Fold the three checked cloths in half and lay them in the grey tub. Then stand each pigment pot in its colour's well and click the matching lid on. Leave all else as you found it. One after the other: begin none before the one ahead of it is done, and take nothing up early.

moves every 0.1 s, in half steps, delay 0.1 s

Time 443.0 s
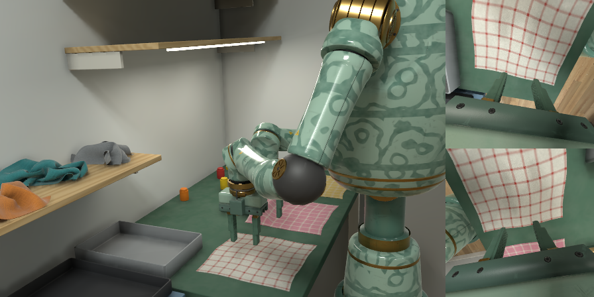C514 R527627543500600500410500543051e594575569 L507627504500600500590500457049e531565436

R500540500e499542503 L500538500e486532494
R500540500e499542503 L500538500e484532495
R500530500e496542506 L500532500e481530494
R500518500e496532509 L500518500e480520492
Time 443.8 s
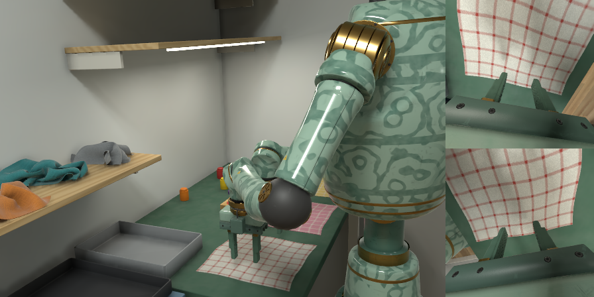C514 R526638543500600500410500543051e593589571 L507638504500600500590500457049e525575434

hold
R500502500 L500502500
R501506502 L500506500
R501510502 L500512500
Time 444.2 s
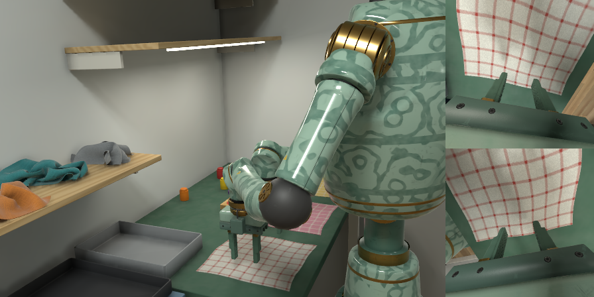C514 R526638543500600500410500543051e593588571 L507638504500600500590500457049e525575434

R500518500 L499520503501500502500
R500526500 L499526503
R499528503e503500501 L499526503
R499526503498500501500e499500507 L499524503
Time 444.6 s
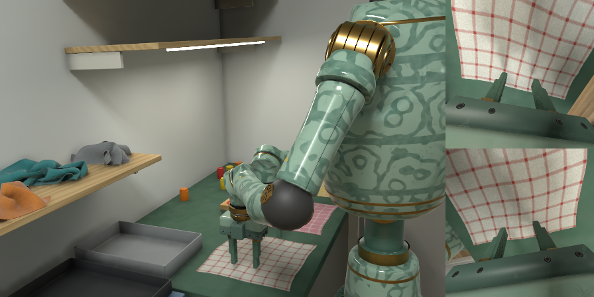C514 R526642543500600500410500543051e594589569 L507643504500600500590500457049e526576435

R500518504e499500507 L499518503
R501512502e498500505 L500512500
hold
hold
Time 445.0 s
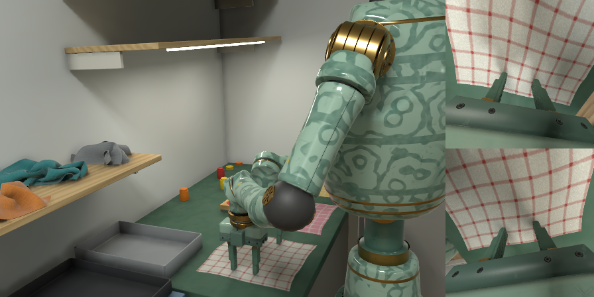C514 R526647544500600500410500543051e593588571 L507647505500600500590500457049e527577437

hold
L500500500
hold
R500502500 L500502500
R500506500 L500506500
R502508499 L502508499
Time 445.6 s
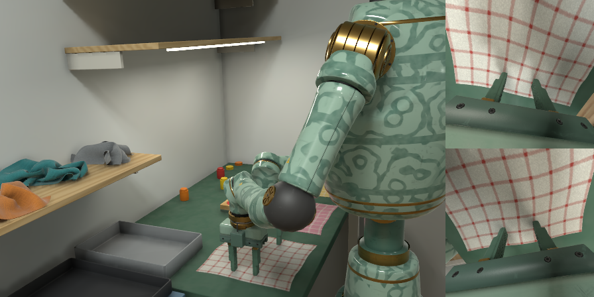C514 R526647544500600500410500543051e593589571 L507647504500600500590500457049e527577437

R502508499 L502506499
R500508500 L502510499
R501508502500500500497 L502512499
hold
